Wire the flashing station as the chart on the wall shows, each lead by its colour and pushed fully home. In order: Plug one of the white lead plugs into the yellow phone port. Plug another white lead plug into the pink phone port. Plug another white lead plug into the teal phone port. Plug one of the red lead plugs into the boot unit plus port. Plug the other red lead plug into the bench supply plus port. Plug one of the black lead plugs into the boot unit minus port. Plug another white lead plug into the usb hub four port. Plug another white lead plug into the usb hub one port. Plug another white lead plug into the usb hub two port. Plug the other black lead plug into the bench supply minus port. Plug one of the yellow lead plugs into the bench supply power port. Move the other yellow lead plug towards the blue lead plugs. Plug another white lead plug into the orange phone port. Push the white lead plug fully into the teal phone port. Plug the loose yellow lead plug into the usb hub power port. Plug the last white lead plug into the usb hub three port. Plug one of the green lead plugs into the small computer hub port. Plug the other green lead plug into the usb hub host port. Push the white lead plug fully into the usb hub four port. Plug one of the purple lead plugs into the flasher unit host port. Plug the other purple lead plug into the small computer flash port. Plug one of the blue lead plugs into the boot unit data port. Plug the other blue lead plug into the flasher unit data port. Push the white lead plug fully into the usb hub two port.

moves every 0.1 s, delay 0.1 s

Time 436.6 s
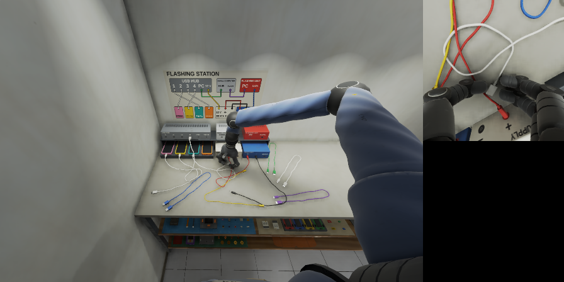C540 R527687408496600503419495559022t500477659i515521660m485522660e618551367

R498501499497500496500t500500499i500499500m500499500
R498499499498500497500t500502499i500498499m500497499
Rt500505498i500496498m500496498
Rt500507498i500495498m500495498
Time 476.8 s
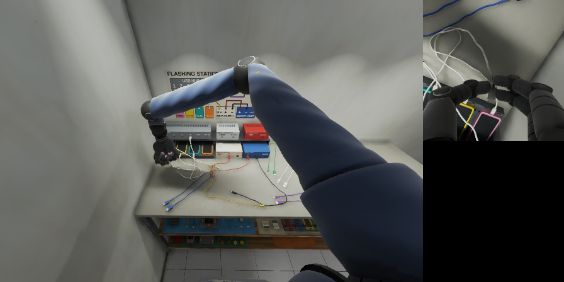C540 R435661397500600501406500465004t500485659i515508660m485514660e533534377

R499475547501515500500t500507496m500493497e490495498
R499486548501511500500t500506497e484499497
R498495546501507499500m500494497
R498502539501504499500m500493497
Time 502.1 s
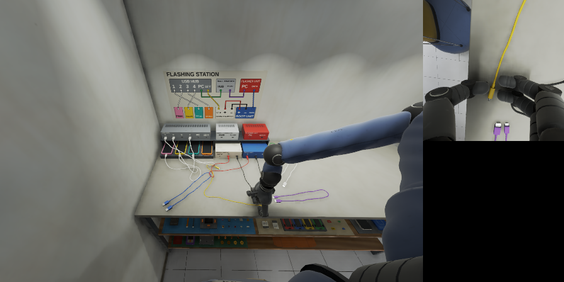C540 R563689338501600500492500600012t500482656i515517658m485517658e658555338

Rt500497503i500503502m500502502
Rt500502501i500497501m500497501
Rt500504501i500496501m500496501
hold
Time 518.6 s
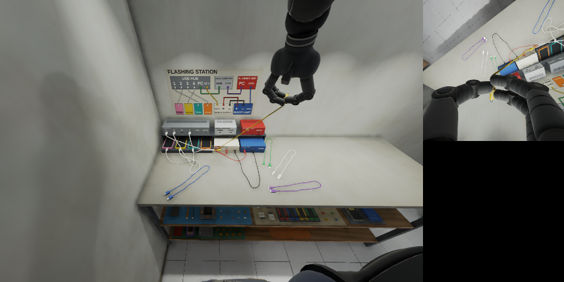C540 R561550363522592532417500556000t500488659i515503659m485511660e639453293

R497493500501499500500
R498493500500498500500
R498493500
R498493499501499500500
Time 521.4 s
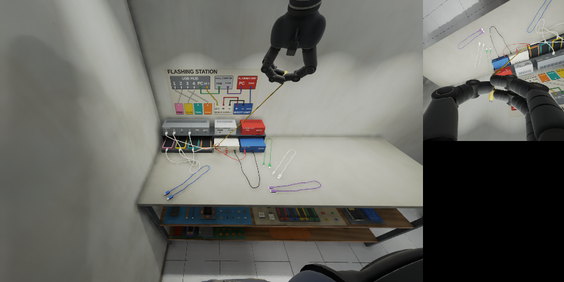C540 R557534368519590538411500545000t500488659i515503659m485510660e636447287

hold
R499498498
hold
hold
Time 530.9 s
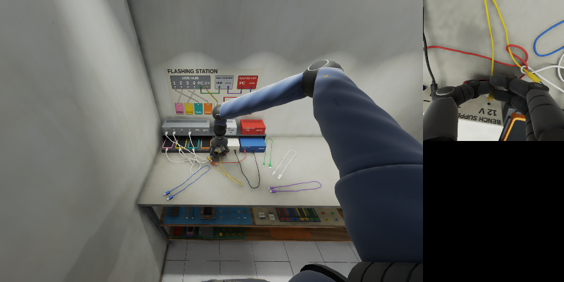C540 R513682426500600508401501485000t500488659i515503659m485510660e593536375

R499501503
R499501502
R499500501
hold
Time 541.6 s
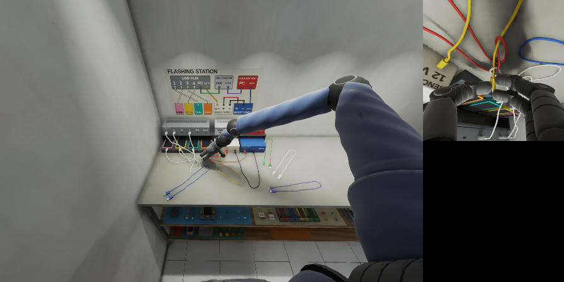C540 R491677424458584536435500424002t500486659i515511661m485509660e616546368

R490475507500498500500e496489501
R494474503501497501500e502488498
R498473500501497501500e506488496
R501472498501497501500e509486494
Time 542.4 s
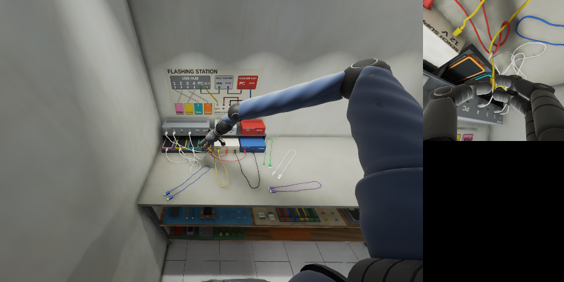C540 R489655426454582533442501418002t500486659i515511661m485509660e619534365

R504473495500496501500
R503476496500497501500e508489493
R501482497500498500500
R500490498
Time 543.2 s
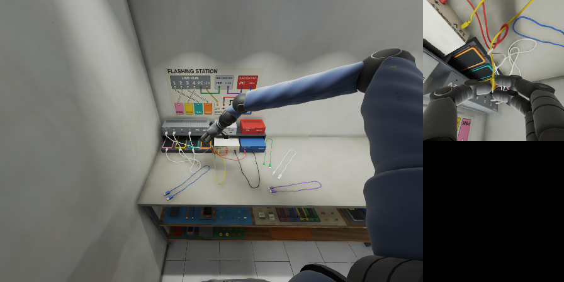C540 R491644424451581530448500415002t500486659i515511661m485509660e625527361

R500483488500490499500
R499474484500485499500i500490494m500495498
R499469481499481499500e508483491
R500467478499479499500e505480491
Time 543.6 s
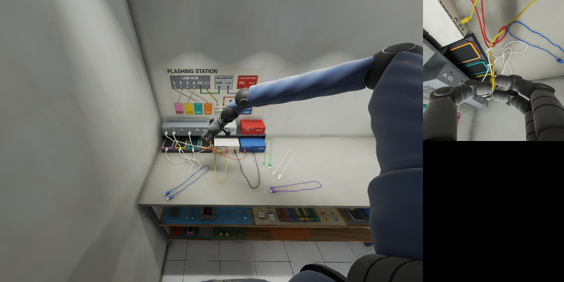C540 R491636419447582522463501407002t500486659i515511661m485509660e627524358

R499468477499478498500
R499472475499477497500
R498476473499475496500
R498482470499474495500e485477501
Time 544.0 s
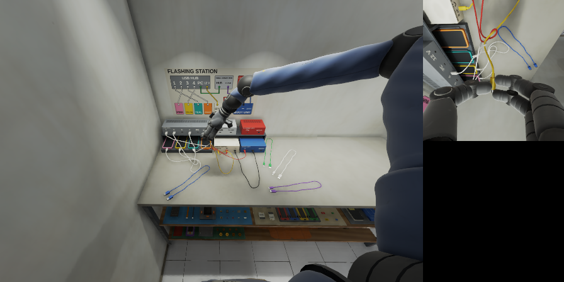C540 R491624408445583503496501400002t500486659i515511661m485509660e628514355

R498488468500474494500e479475503
R498494467501474493500e472477506
R497500467501475492500e469477507
R497511469502477491500e468486511
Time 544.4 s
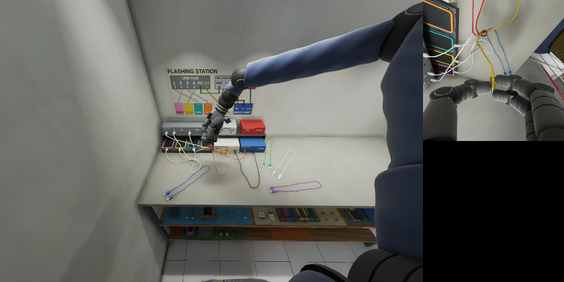C540 R491620394455588484535501406002t500485660i515511661m485509660e621504355

R496521472504480491500e471502515
R497530478504486492500
R498535483504490492500
R497537486505492492500
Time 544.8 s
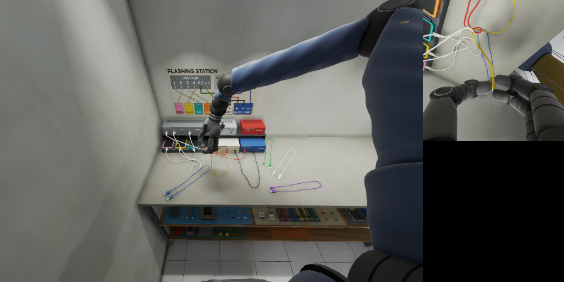C540 R491631384471593479558500418002t500485660i515511661m485509660e609502360

R496539486505493493500e475518517
R497539487506494493500e481527517
R498538487506494494500
R497538486506493494500
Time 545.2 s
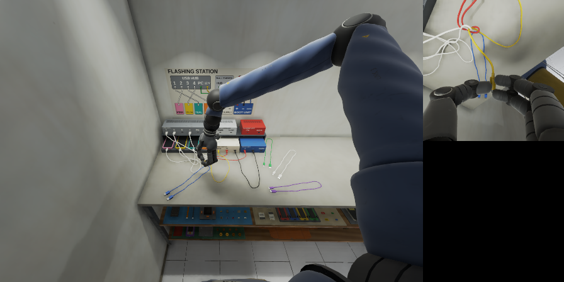C540 R490649379482597484566500425002t500486659i515511661m485509660e598509367

R497538486506493494500
R496538487506494494500e469517513
R496538488506496495500
R495538489506497495500e479535513
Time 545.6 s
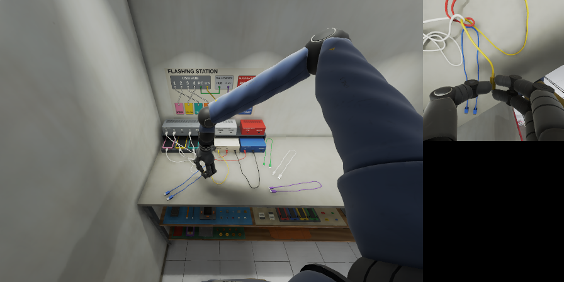C540 R489667373492599491573500432002t500486659i515511661m485509660e585517373

R496538489505498495500e484543512
R495534491505500496500e490545510
R495528493504500497500e491539507
R496519494503500498500
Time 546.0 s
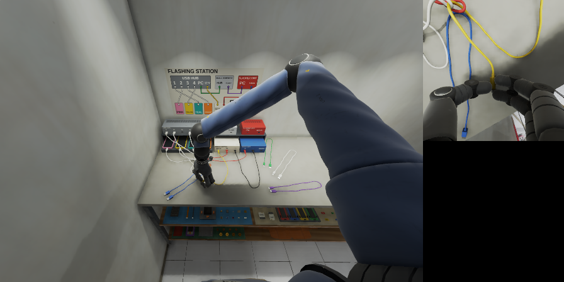C540 R488683370499600498575499434002t500486659i515511661m485509661e577533378

R497511495
R498505497
R500501499501500500500
R500500499
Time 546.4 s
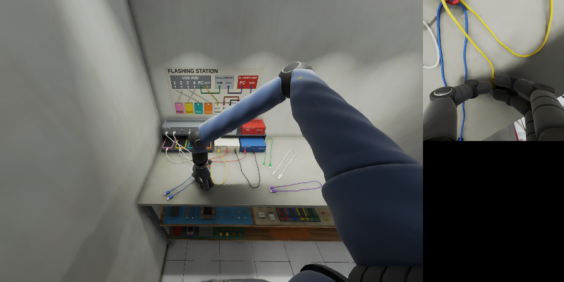C540 R487687369500600500575500434001t500486659i515511661m485509661e574539379

hold
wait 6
R499499499t500508495i500493496m500497498
Rt500503498i500497498m500499499
Rt500499500i500501500m500501500
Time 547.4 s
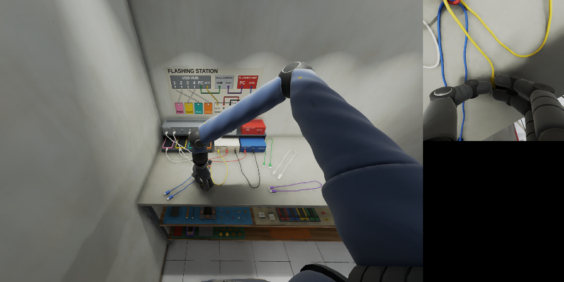C540 R487687369500600500575500434002t500486659i515511661m485509661e574539379

R500499499t500498500i500502500m500502500
Rt500496500i500504500m500503500
Rt500495500i500505500m500505500
Rt500489500i500510500m500512500
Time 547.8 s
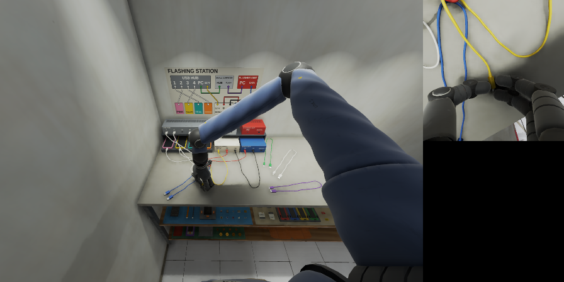C540 R487687369500600500575500434007t500483659i515514660m485512661e574539379

Rt500493500
Rt500497500
hold
hold
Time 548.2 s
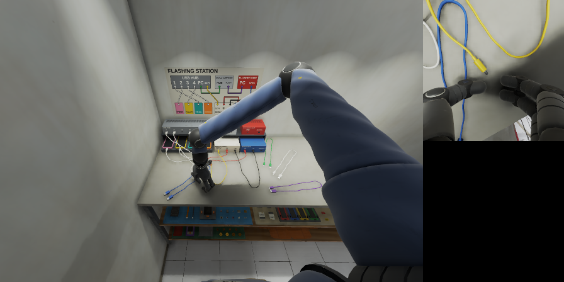C540 R487687369500600500575500434024t500475659i515522661m485522661e574539379

hold
R500486499
R504475500t500500499
R519473504500500499500
R536476509
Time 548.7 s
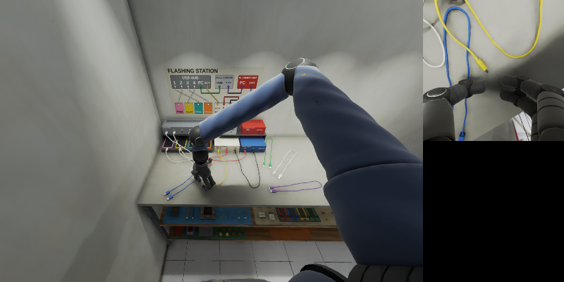C540 R488682369500600500575501434024t500476659i515523661m485523661e577535378

R548481512499499499500e545484488
R553485514498499499500t500499500i500501499m500501499e548484485
R555487514
R555487514499499498500
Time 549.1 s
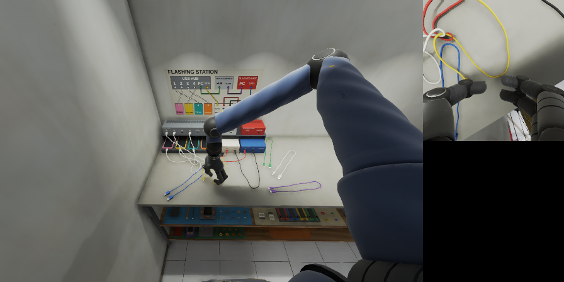C540 R507675374501600499576499435025t500476658i515523660m485523660e595528373

R555486514i500501500e545488479
R554487514499500498500
R555490513499499498500
R556494513499499498500
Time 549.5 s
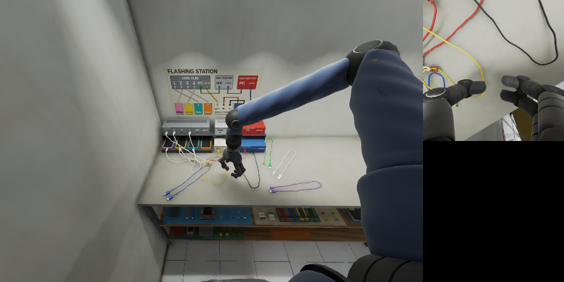C540 R532669381502600498576497435026t500475658i515524660m485524660e617522364

R557498513499500498500e538500477
R556503512499500498500e535504478
R553506511500499498500e542525476
R553508510500499498500e545538474
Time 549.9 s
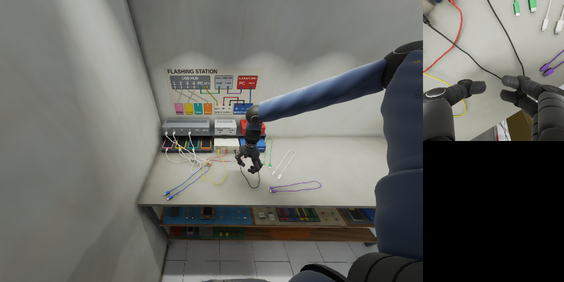C540 R557669387504600496577494436026t500475658i515524660m485524660e635522353

R555510510499499498500e542538473
R555510511e533528475
R553509510500500498500e527517477
R550508510500499498500e519510482
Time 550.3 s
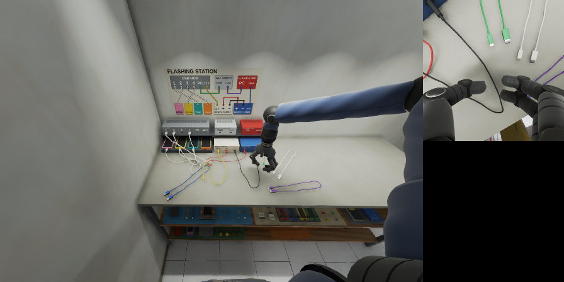C540 R581673392505600494578492438026t500475658i515524660m485524660e653536341

R543507508500499498500
R535506506
R526503504
R519502503
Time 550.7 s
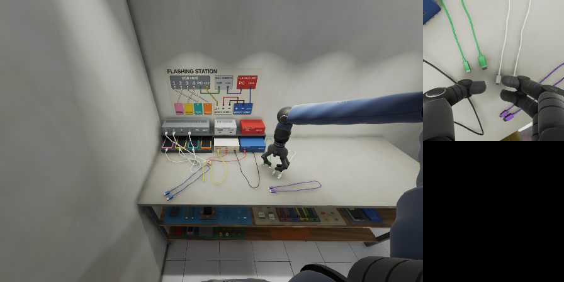C540 R601677396507600494578491438026t500475658i515524660m485524660e661540334

R509501501500500499500
R502499500
hold
hold
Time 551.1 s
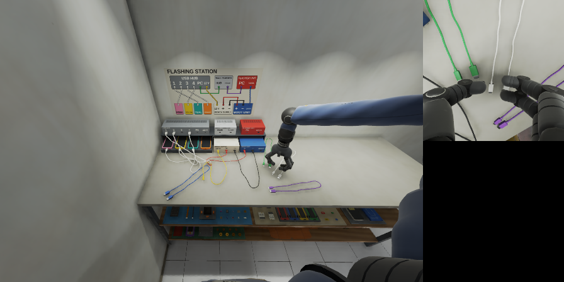C540 R606678397507600494578490438026t500475658i515524660m485524660e662541332

Rt500503500i500497500m500497500
R499500498t500501500i500499500m500499500
R498503497501502500500t500504499i500497499m500497499
R497504497t500499500i500500501m500500501
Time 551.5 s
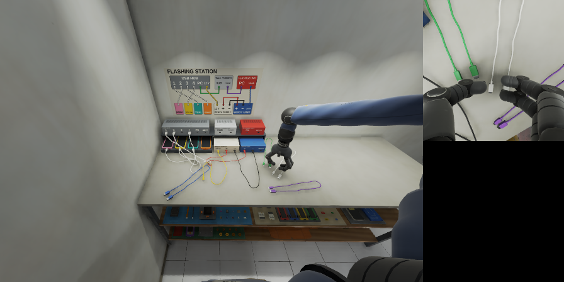C540 R606679397508600494578490438023t500477658i515522660m485522660e662541332

R497503497500502500500t500502499i500498499m500498499
R497503497500503500500t500501501i500498501m500498501
R497503498t500501500i500498500m500498500
R498503498501502500500t500501501e504511497
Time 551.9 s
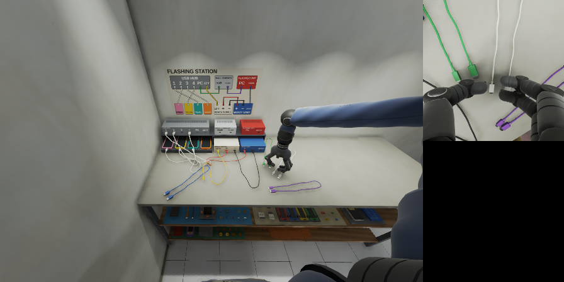C540 R605681396507600494575490435020t500478658i515521660m485521659e662542332

R498503497501502501500t500502499i500498499m500498499e503515497
R498504497500502501500t500501500i500499500m500499500e503510498
R498503498
R499504498
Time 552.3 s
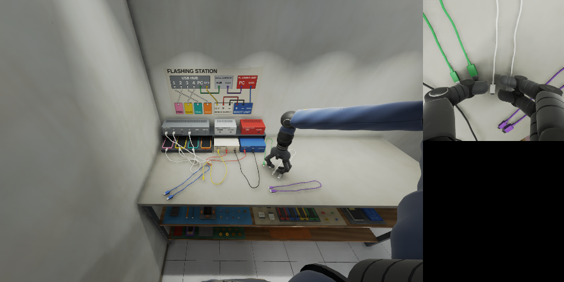C540 R604683396506600494574491433017t500480658i515519660m485519660e663546331

R499505498
R499503499501501500500
R499503499
R499504499500500500500
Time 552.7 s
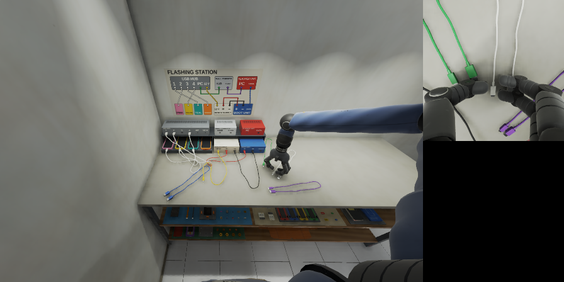C540 R604687395506600494573491432017t500479658i515519660m485519660e663548332

R499504499
R499502499
R499500499
hold
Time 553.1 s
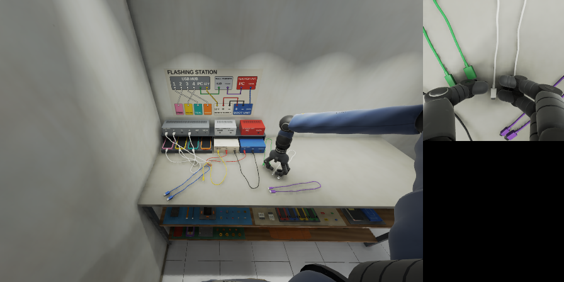C540 R604689395506600494573491432017t500479658i515519660m485519660e663549332

R499500499
hold
R499500499
R500500499
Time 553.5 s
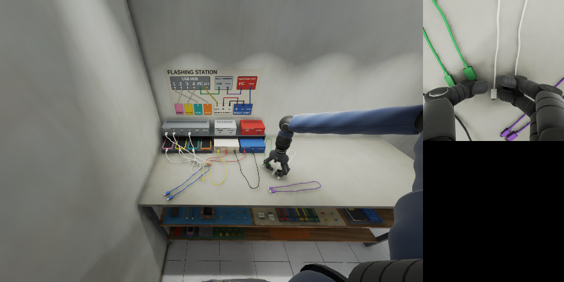C540 R604689396506600494573491432017t500479658i515519660m485519660e663549333

R500500498t500499501
R499498499
R499498499
hold
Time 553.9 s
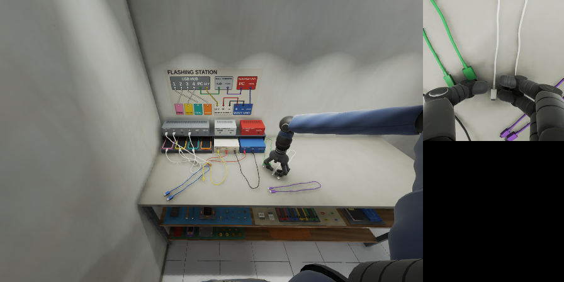C540 R604689395506600494573492432017t500479658i515519660m485519660e663549332

hold
hold
hold
R500498498501500501500t500504500i500496500m500496500
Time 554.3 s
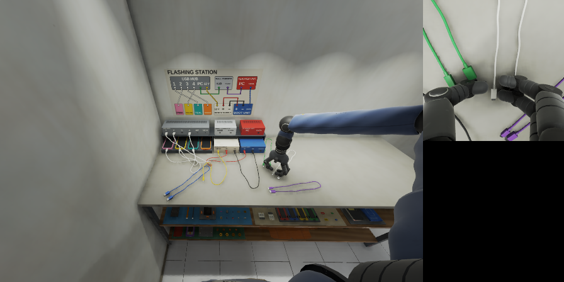C540 R604689395506600494573492432017t500479659i515519660m485519660e663549332

R501498497502500502500t500505500i500495500m500495500
R501498497502500502500t500505500i500495500m500495500
Rt500504500i500495500m500495500
Rt500503500i500495500m500495500
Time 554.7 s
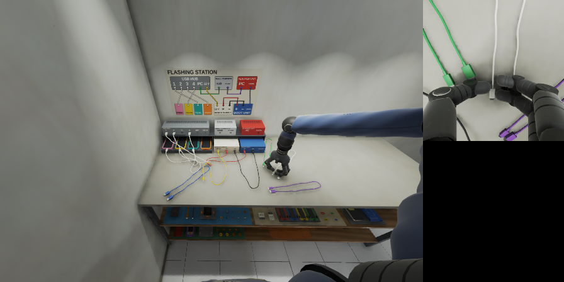C540 R605689395504600497573495432008t500484659i515514660m485514660e665550330

R499499500t500504500i500495500m500495500
Rt500499500i500495500m500501500
Rt500501499i500500499m500499499
R497498498t500504498i500499499m500496499e501505499
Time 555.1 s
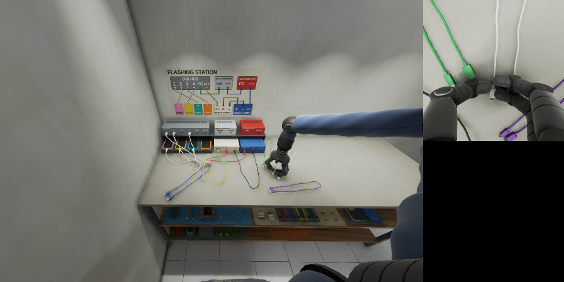C540 R605689395504600496573495432003t500485659i515509660m485513660e665550330

R493496497501500501500t500504498i500499499m500496499
R490496496502500501500t500504497m500495498
R487496496502500502500t500505497i500498499
R487499495502500502500i500498499m500494497
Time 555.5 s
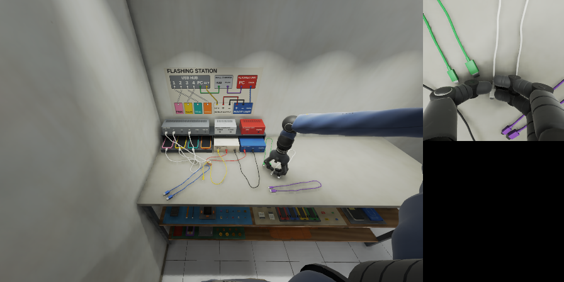C540 R602687394503600498573497432002t500486659i515509659m485513661e666549328

R490501496
R494502497501500501500t500504497i500499499m500495497
R497501498t500500498i500504500m500500498
Rt500494500i500510501m500506500
